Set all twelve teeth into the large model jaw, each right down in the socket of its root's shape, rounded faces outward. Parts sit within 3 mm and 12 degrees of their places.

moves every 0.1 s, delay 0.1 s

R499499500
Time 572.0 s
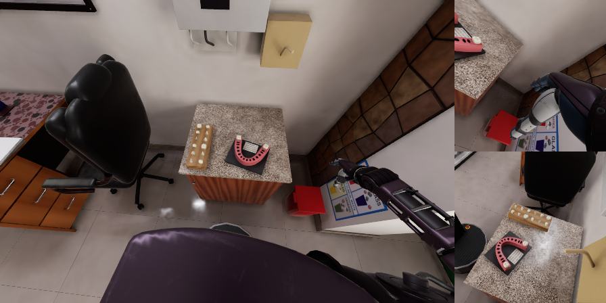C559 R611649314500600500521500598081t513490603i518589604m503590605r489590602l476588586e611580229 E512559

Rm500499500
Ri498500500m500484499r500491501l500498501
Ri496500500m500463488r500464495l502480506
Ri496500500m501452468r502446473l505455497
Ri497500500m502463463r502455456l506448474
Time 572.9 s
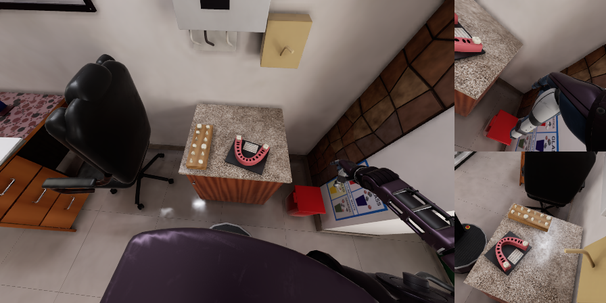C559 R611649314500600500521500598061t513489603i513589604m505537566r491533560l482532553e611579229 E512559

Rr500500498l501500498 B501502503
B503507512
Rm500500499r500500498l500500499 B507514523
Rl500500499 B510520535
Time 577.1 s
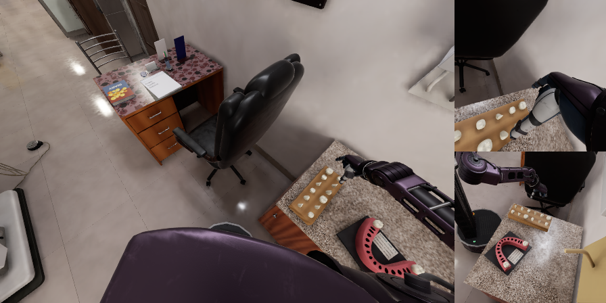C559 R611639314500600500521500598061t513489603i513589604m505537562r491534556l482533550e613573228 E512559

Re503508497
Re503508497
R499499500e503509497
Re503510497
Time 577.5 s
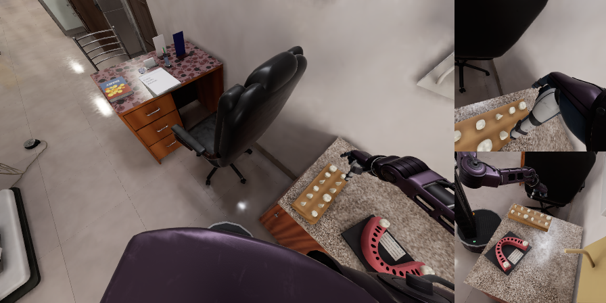C559 R611631314500600500521500598061t513489603i513589604m505537562r491534556l482533550e614568227 E512559

Re502510497
Re502509498
Re502510498
Re502512498
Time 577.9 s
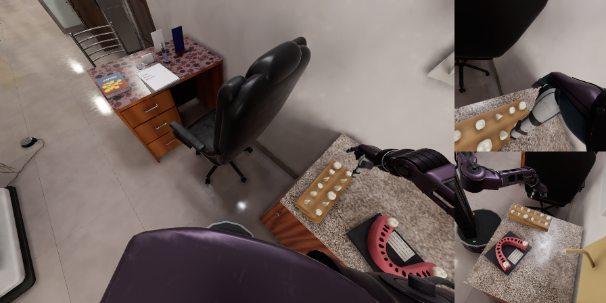C559 R611622314500600500521500598061t513489603i513589604m505537562r491534556l482533550e615564226 E512559

Re502513497
Re501514498
Re501514498
Re501515498
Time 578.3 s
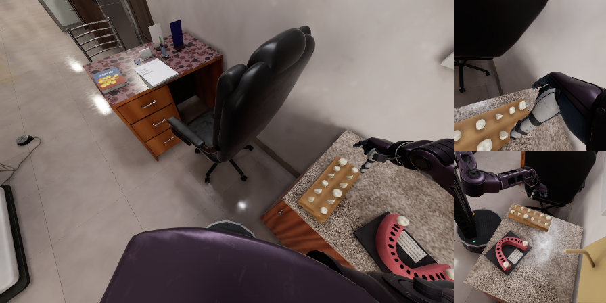C559 R611612314500600500521500598061t513489603i513589604m505537562r491534556l482533550e616559225 E512559

Re501516498
Re501517499
Re500518499
Re500518500
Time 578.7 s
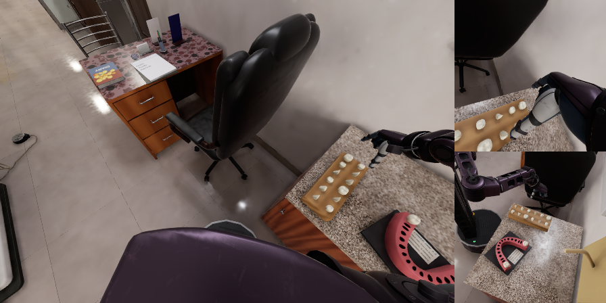C559 R611603314500600500521500598061t513489603i513589604m505537562r491534556l482533550e616556224 E512559

Re500516500
Re501514500
Re500517501
R499500500e500520502
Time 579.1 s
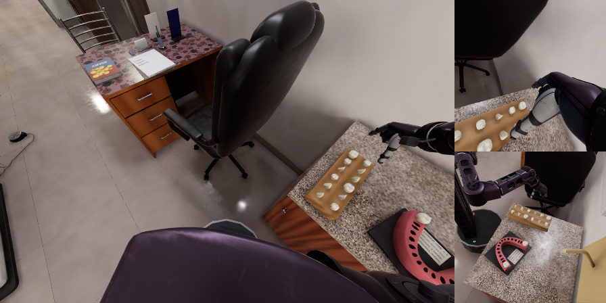C559 R611595314500600500521500598061t513489603i513589604m505537562r491534556l482533550e616555225 E512559

Re500520502
Re501517502
Re500520504
Re500522505
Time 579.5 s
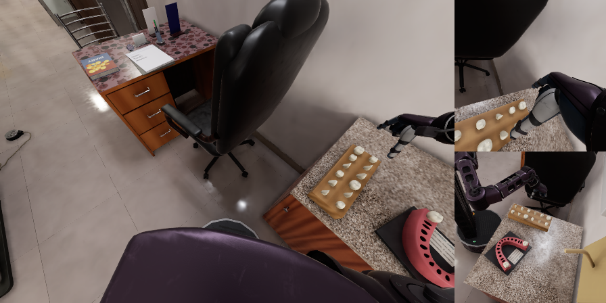C559 R611587314500600500521500598061t513489603i513589604m505537562r491534556l482533550e617555225 E512559

Re500521505
R499500500e500518505
Re500515504
Re500512504
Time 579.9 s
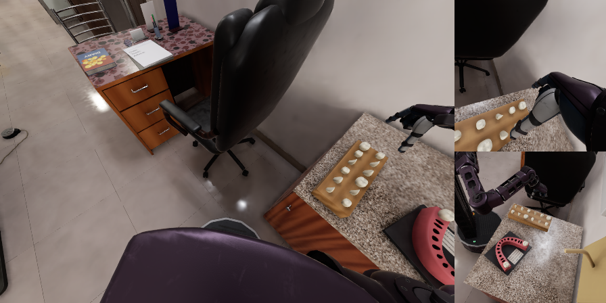C559 R611580314500600500521500598061t513489603i513589604m505537562r491534556l482533550e617556227 E512559

Re500509503
Re500508503
Re500506502
R499501501e500504502
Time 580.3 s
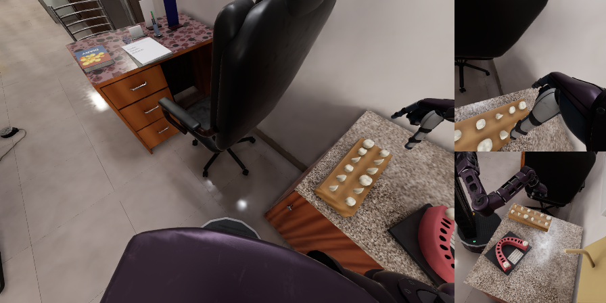C559 R611576314500600500521500598061t513489603i513589604m505537562r491534556l482533550e617556229 E512559

Re500503501
R499500500
hold
hold
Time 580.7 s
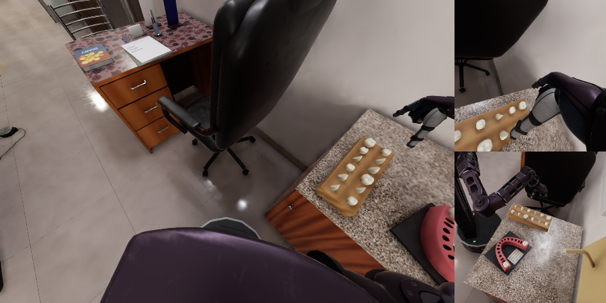C559 R611575314500600500521500598061t513489603i513589604m505537562r491534556l482533550e617557230 E512559

E494498
E475494
E446487
E413479
E384472
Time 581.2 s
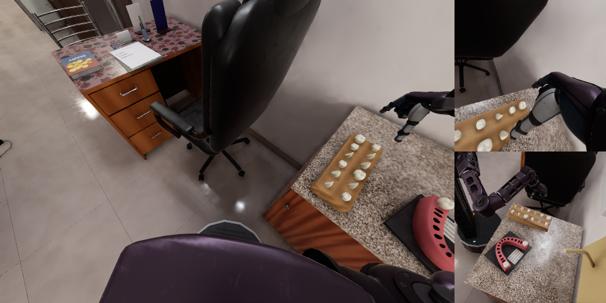C557 R603575323500600500512500599061t513489603i513589604m505537562r491534556l482533550e617557240 E507558

E362466
E349463
E344461
E350463
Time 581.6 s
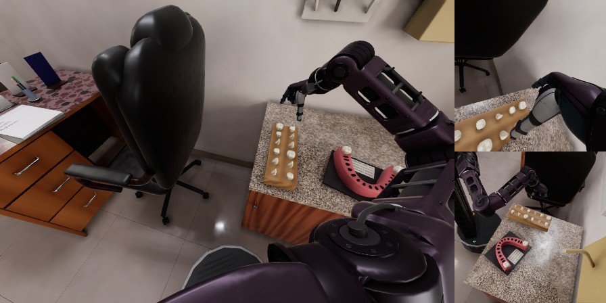C550 R541578363500600500458500591061t513489603i513589604m505537562r491534556l482533550e596559298 E475550

E366467
E390473
E420480
hold
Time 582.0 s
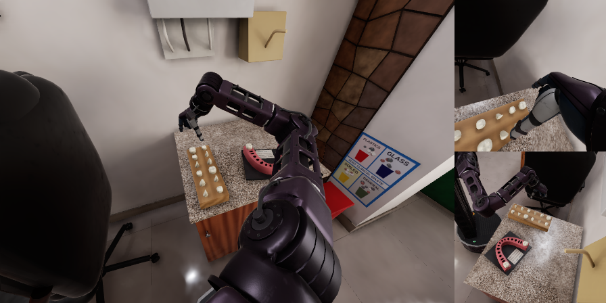C541 R459581361500600500414500550061t513489603i513589604m505537562r491534556l482533550e540562340 E441541

hold
hold
hold
hold
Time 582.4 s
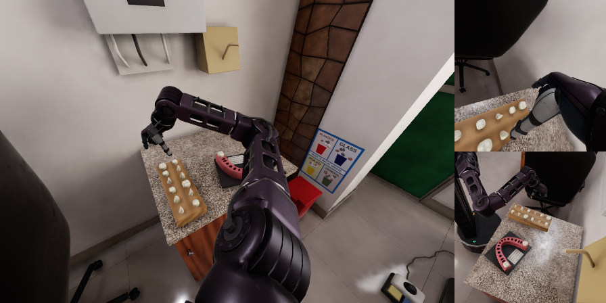C539 R439582353500600500407500536061t513489603i513589604m505537562r491534556l482533550e523563344 E432539

hold
hold
R504501497502493499500t500506501i500494501
R509503496504486499500t500512501i500489501
R517510495508475499500t500513501i500485501
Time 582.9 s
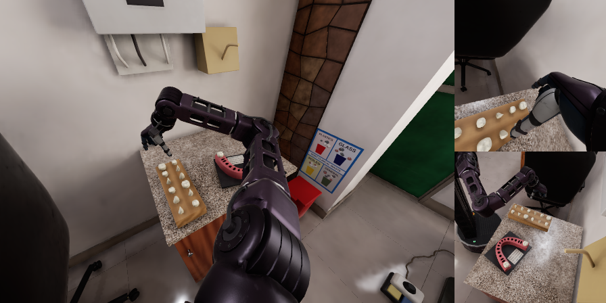C539 R440582352501600501405500531056t513492604i513585605m505537562r491534556l482533550e523562344 E431539

R523519493510467499500t500513500i500487500e538458489
R527533492511462500500t500512500i500488500e536456485
R527544493511462501500t500506500i500494500e527467486
R525551494510465502500t501517498i501483498m500500498r500500498l500500498e519482490
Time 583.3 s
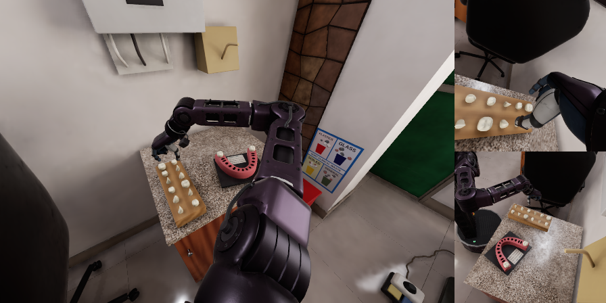C539 R448591350498599515401500486032t513508604i513569605m505537562r491534556l482533550e536548340 E431539

R522551495509470503500t500505500i500495500m500499500r500500499l500500499
R516542496506478503500t501517497i501483497m500500498r500500498l500500498
R511530497504485502500t499495501i499507501m500500501r500500501l500500501
R505516498502492501500
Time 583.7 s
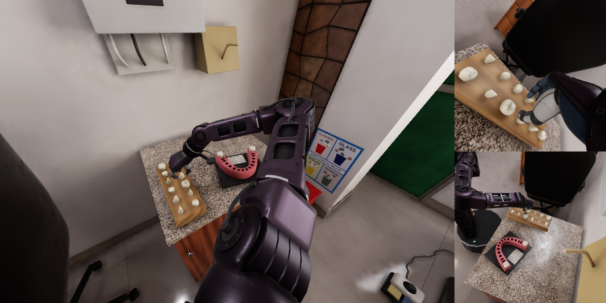C539 R456610349487596523413500451013t513521603i514556604m505536561r492534554l482533549e541544338 E431539

Rt499491501
hold
hold
hold
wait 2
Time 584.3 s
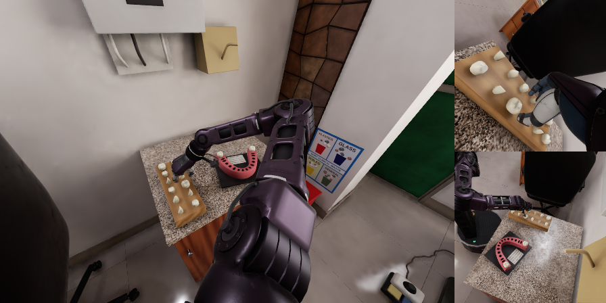C539 R457612349485596523415500447026t512513604i513566605m505537562r492534556l482533550e541545338 E431539

R498500498
hold
R499499498
hold
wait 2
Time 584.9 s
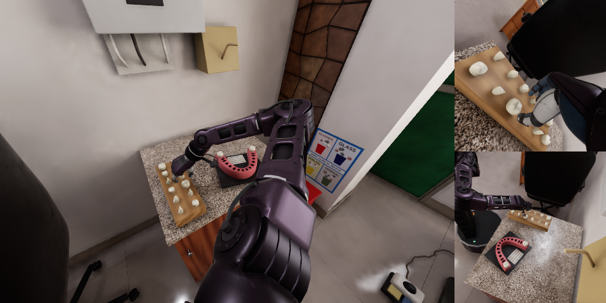C539 R457612348485596523415500447026t512513604i513566605m505537562r492534556l482533550e541545338 E431539

R500508500
R500516501
R500520501
R499517500t500501500i500499500
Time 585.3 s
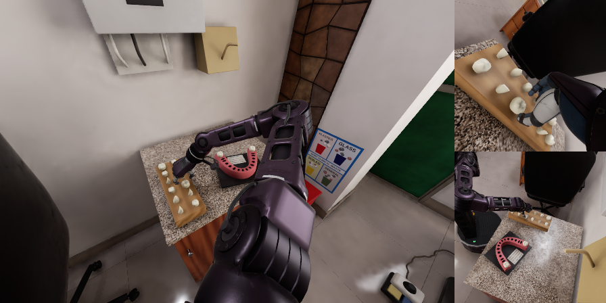C539 R457616349485596523416500447026t512513604i513566605m505537562r492534556l482533550e540546338 E431539

R500513499t500506500i500495500r500500499
R500507499t500503500i500497500r501500500
R500503499t500505500i500495500r500500499
Rt501500500i500499500r500500501
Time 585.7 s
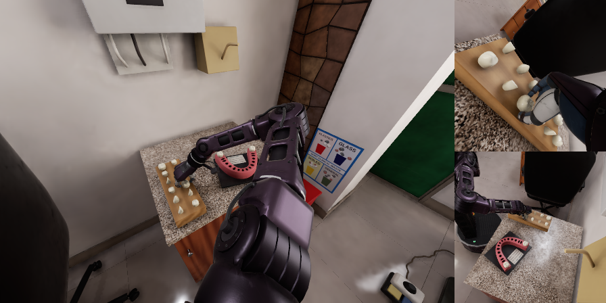C539 R457621349485596523415500447021t512516604i513563605m505537562r492534555l482533550e539548339 E431539

Rt500499500i500501500
Rt500504500i500495500
Rt500504500
hold
Rt500501500i500498500
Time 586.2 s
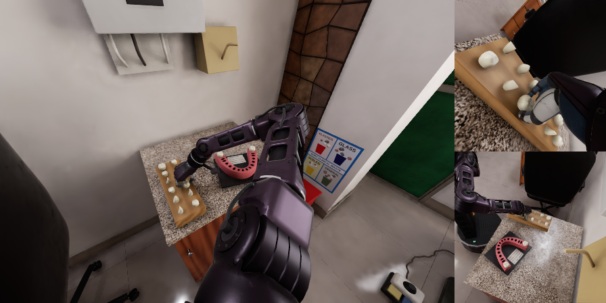C539 R457621349485596523415500447017t513518604i513559606m505537562r492534556l482533550e539548339 E431539

Rt501506499i501493498m500500499r500500499l501500499
Rt501511498i502489497m500500497r500500497l501500498
Rt501513497i502487496
Ri501488497m500500497l500500498
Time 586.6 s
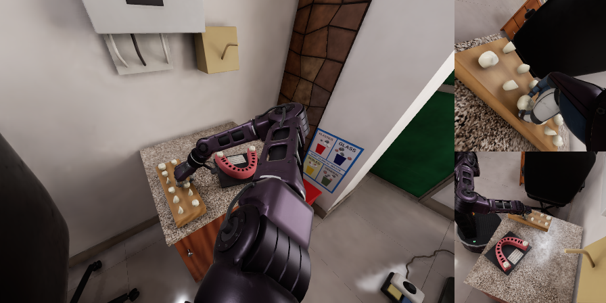C539 R457621349485596523415500447015t513519605i513558605m505537560r492534554l482533549e539548339 E431539

Rt501513497i501488497m500500497r500500498l500500498
Rr500500498
Rm500500497r500500498l500500498
hold
R499494499m500500498r500500498l500501498
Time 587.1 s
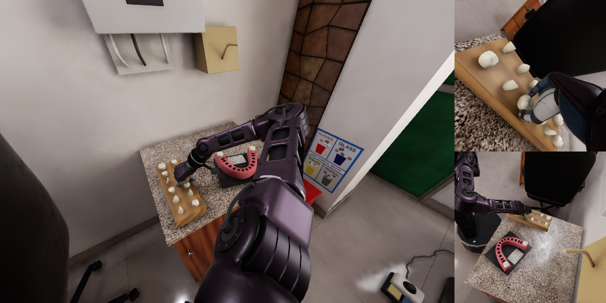C539 R457621349485596523415500447015t513520604i513558605m505537557r492533552l482533546e539548339 E431539

R499483499m500500498r500500498
R500472499
R500464499m500501498r500501498l500501498
R510462505500503500500
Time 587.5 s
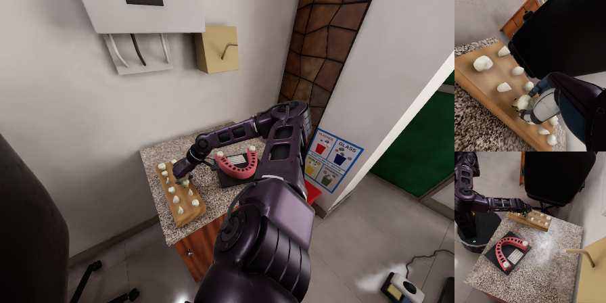C539 R457615349485596523415500447015t513520604i513558605m505537554r492533550l482534545e541546338 E431539

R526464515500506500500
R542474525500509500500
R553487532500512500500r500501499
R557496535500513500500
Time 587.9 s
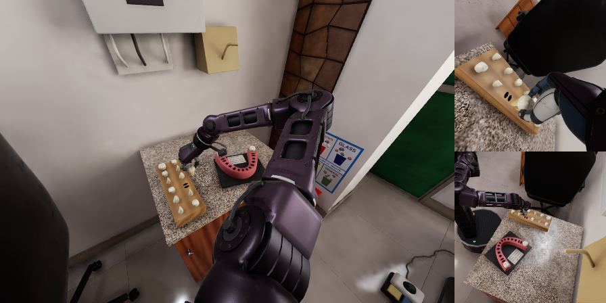C539 R467602355487596525412500453015t513520604i513558605m505538553r492534548l482535543e549538332 E431539

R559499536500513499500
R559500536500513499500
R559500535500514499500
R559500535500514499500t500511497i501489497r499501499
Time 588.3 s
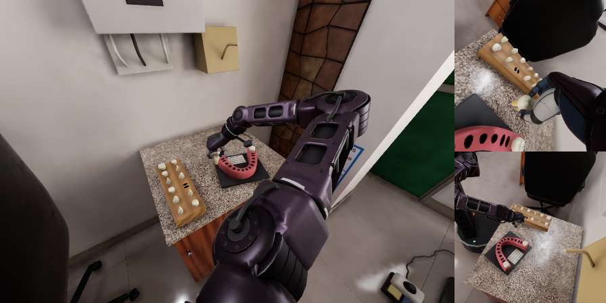C539 R490601369491596526405500470012t513522604i513555605m505538553r492535547l482535543e560536323 E431539

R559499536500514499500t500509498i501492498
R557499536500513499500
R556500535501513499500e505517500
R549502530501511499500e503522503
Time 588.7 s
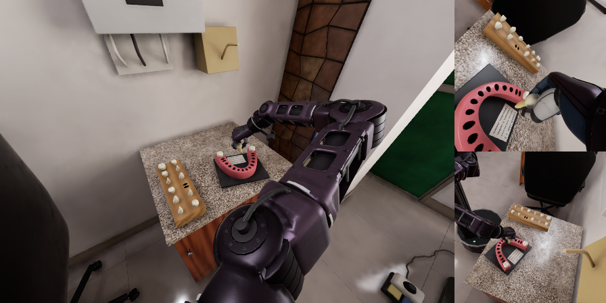C539 R514601384496596527401499488007t513525604i514551604m505538552r491536547l482535543e565540320 E431539

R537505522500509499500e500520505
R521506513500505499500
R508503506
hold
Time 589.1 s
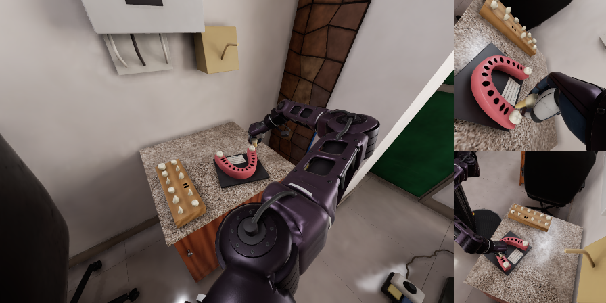C539 R530602393499596527400499500007t513525604i514551604m505538552r491536547l482535543e565547320 E431539

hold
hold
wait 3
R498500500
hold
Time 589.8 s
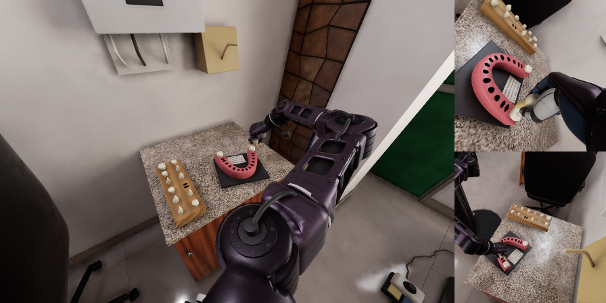C539 R531603394500596528400500501007t513525604i514551604m505538552r491536547l482535543e565547321 E431539

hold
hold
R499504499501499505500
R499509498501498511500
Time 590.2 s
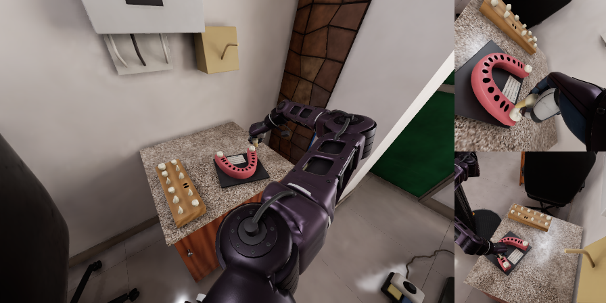C539 R531603394500596528400500501007t513525604i514551604m505538552r491536547l482535543e565547321 E431539

R499512499502497514500e504532500
R499512499502496514500
R499513498501496513500e498536500
R499513498501496512500
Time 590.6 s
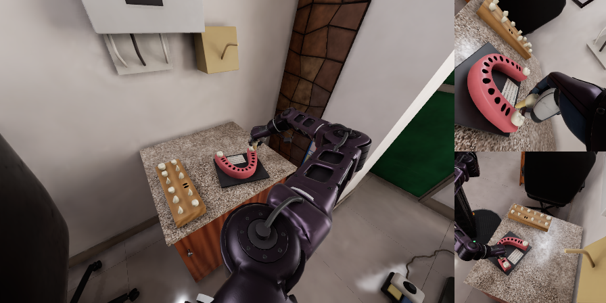C539 R530607394483594529402483497007t513525604i514551604m505538552r491536547l482535543e566557320 E431539

R499514499501497508500
R498513499500499503500
R498513499
R499512499
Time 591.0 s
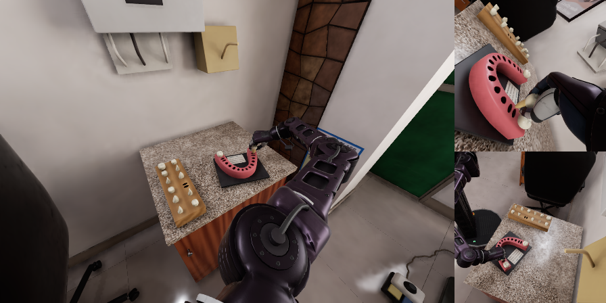C539 R530612394470591529404471493007t513525604i514551604m505538552r491536547l482535543e565566321 E431539

R499510499
R499508499
hold
hold
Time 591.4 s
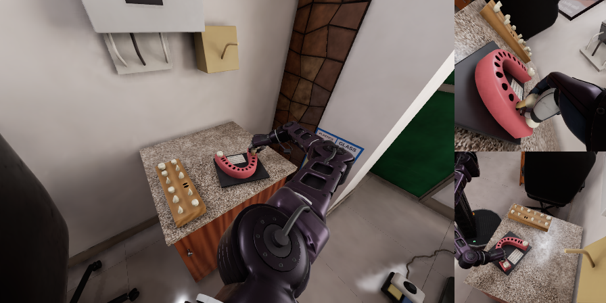C539 R530617394471591529404472493007t513525604i514551604m505538552r491536547l482535543e564568321 E431539

hold
R499499499500500498500t501507498i500494498
R500499499500501497500t501505499i500496499
R500499499500502495500t500502500i500499500
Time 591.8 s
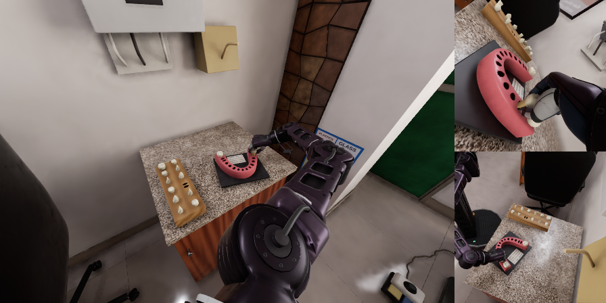C539 R530617394472592529404473493007t513525604i514551604m505538552r491536547l482535543e564568321 E431539

R500499499500503493500t500499500i501501500
R499499499500503491500t500497500i501503500
R499499499500503490500t500500499i500499500
R499499499500503489500t500499500i500501500
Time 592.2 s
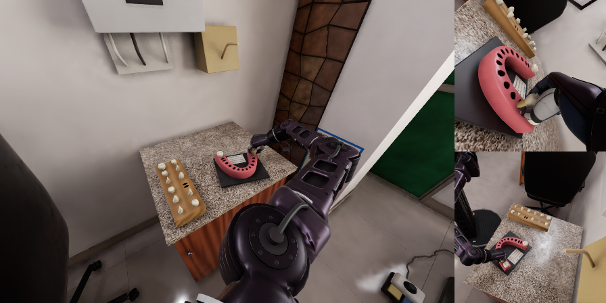C539 R531617394483594530402483497010t513523604i514554605m505538553r491536547l482535543e566565320 E431539

R498499500500503489500t500495500i500505500m500500501r500500501l500500501
R497499500500503490500t499491501i499509500m500500504r500499503l500498502
R497499500500502492500i499510500m500500505r501497504l501498503
R498500499500501495500t500496500i499506500m500500505r500499505l501498505
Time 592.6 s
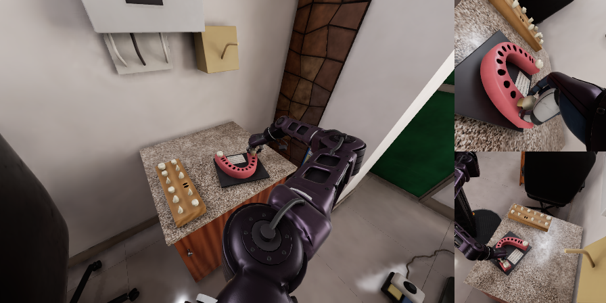C539 R531617394497595530400497501019t513517604i514560605m505538555r491535548l482534544e566559320 E431539

Rt500499500i499502500m500500505r500499503
Rm500499504r500500502
Rm500499504r500500502
Rl500500502
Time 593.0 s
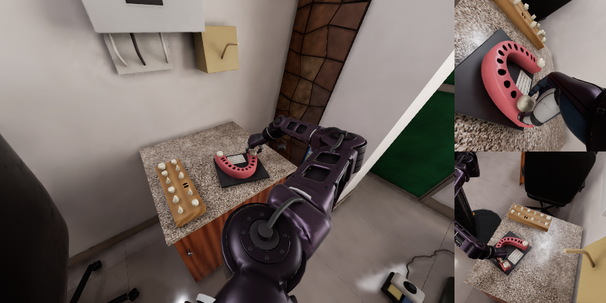C539 R531617394500595530400500501023t513515604i512564605m505537561r492534553l482533548e566558321 E431539

R499493499t500498500i500502500r500500502
R499482499r500500502
R487475498500499500500
R467475495500495500500e494485506
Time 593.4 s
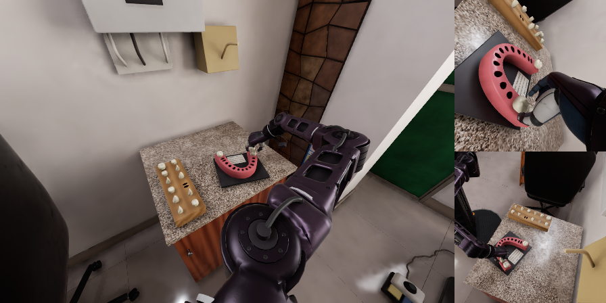C539 R530613394500595530400500501025t513514604i512565605m505537563r492534555l482533550e566557320 E431539

R448482493500491500500
R438491492500489500500
R434498491499489500500t500503500i500497500
R432500490499488500500t501508499i501493499m500500498r500500499l500500499
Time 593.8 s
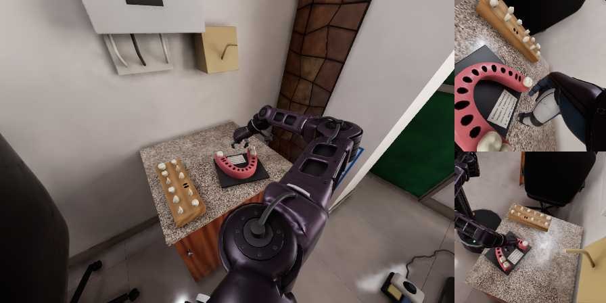C539 R510607392497595530401500489025t513513604i512566605m505537563r492534555l482533550e563552324 E431539

R433500490500488500500t500503500i500498500m500500499r500499500l501500500
R433499491500488500500t500507499i500494499m500500499r500500499l500500499
R433499490499488500500t499500500i500500501m500500501r500500501l501500500
R433500490499488500500t500505499i501494499m500500499r500501499l500500499
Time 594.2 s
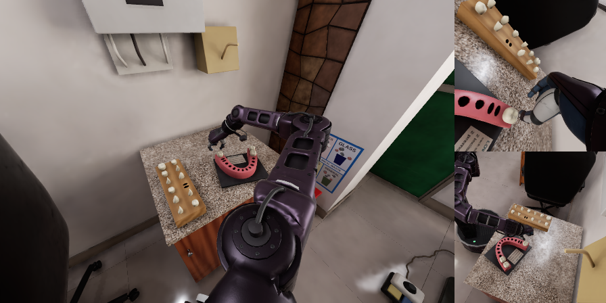C539 R483607388492596528404500473016t513519604i513560604m505537561r492533555l482533550e551553333 E431539

R433499491500489500500t500497501i500503501m500500501r500500501l500500501
R433499491500489500500
R435500490500488500500t500496501
R437502491500489500500
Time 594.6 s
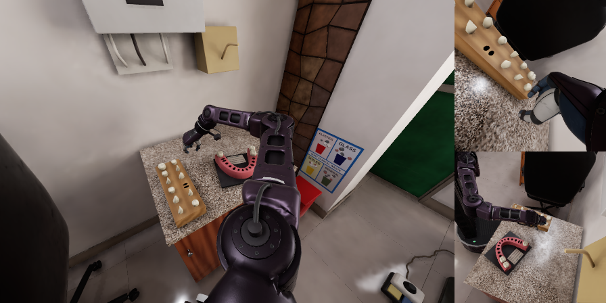C539 R456607384489596525409500458018t513518605i513562605m505536562r492534556l482533550e533556342 E431539

R447507492500491500500
R463513494500494500500
R480513496501496501500
R493507498
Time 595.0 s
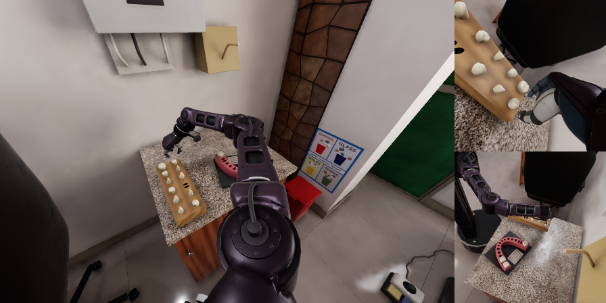C539 R438611382486596523415500447020t513517605i513562606m505536562r492534556l482533550e514560345 E431539

hold
hold
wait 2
R501499498
hold
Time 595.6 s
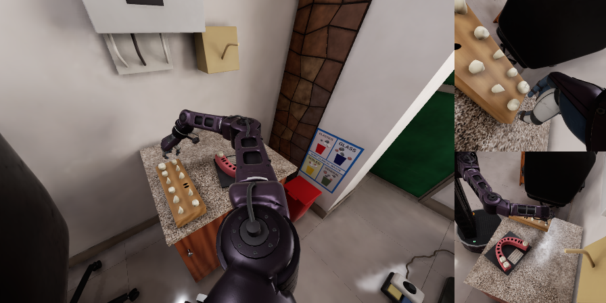C539 R436612382485596524415500447020t513517605i513562606m505536562r492534556l482533550e513561345 E431539

hold
R501499499
hold
hold
R500508499
